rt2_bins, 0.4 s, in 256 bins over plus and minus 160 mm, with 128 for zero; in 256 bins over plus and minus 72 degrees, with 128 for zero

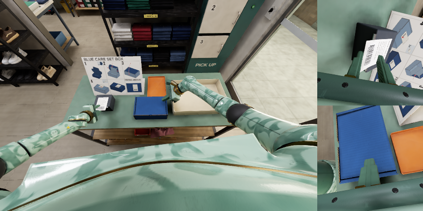R 478 -96 929, 7 64 -77, 99 -10 1, 0. L 482 363 894, 73 -6 -68, 68 -6 73, 30. Base. Camera 86 -8 1546, 49 -6 -87, -13 -99 0

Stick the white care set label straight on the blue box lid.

0 128 128 128 128 128 128 255 128 128 130 128 128 128 186 128 128 128
